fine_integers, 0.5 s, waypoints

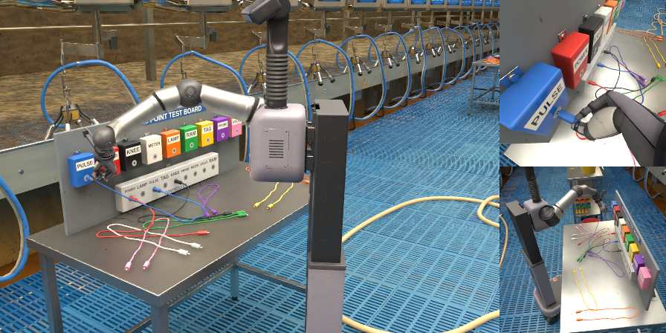R 649 -68 1004, 68 -2 -73, -46 -79 -40, 0, tips 11 33 104, 13 48 106, 6 37 54, -9 36 48. Base. Camera -13 1433 1530, 9 -95 -30, -100 -10 0
64861,-6767,100396,-25874,8972,-10223,0,1139,3276,10395,1330,4787,10550,575,3735,5394,-856,3610,4772,0,0,0

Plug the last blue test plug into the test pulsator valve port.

66150,-7088,100721,-25836,8935,-10296,0,1477,5102,9646,1665,2847,9706,574,3758,5270,-854,3615,4752,-7,3,1
